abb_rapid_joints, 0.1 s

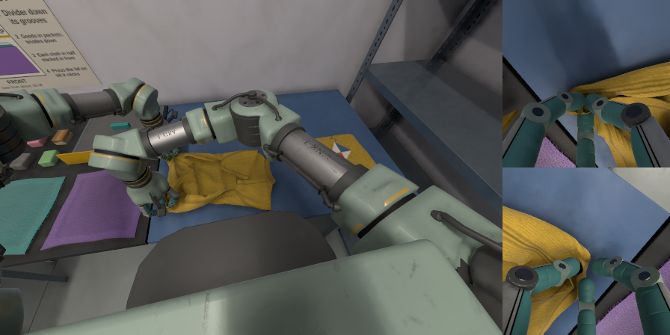R joints 84 -17 -98 81 -127 100 159, 374 197 35, 0 0 -100, 3 100 0, 15, tips 0 -16 147, 13 8 146, -13 8 146. L joints 93 28 -112 78 -107 83 -67, 578 188 26, 0 0 -100, -3 -100 0, 2, tips 0 7 147, 9 -5 148, -9 -6 146. Torso joints 326. Base. Head -12 54. Camera 98 -12 550, 57 -12 -82, -20 -98 0
T_ROB_R: MoveAbsJ [83.5,-16.8,-97.6,80.9,-126.7,100.3,159.5], vmax, fine, tool0;
T_ROB_R: g_MoveTo 15.1;
T_ROB_R: Set_thumb [0.0,-16.3,146.6];
T_ROB_R: Set_index [13.1,7.6,146.3];
T_ROB_R: Set_middle [-12.9,7.9,146.4];
T_ROB_L: MoveAbsJ [92.8,27.9,-112.0,78.0,-107.1,83.2,-67.4], vmax, fine, tool0;
T_ROB_L: g_MoveTo 2.0;
T_ROB_L: Set_thumb [0.0,6.8,147.0];
T_ROB_L: Set_index [8.5,-5.0,147.7];
T_ROB_L: Set_middle [-8.5,-5.8,146.4];
Set_torso [325.8];
Set_base [0.0,0.0,0.0];
Set_head [-11.6,54.4];

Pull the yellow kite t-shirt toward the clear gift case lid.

T_ROB_R: MoveAbsJ [85.3,-16.2,-96.7,81.9,-125.5,101.2,157.8], vmax, fine, tool0;
T_ROB_R: g_MoveTo 26.0;
T_ROB_R: Set_thumb [0.0,-20.3,146.6];
T_ROB_R: Set_index [17.1,9.6,146.3];
T_ROB_R: Set_middle [-16.9,9.9,146.4];
T_ROB_L: g_MoveTo 34.5;
T_ROB_L: Set_thumb [0.0,-19.5,128.3];
T_ROB_L: Set_index [-25.4,14.2,118.0];
T_ROB_L: Set_middle [22.8,13.3,118.8];
Set_head [-11.7,54.4];
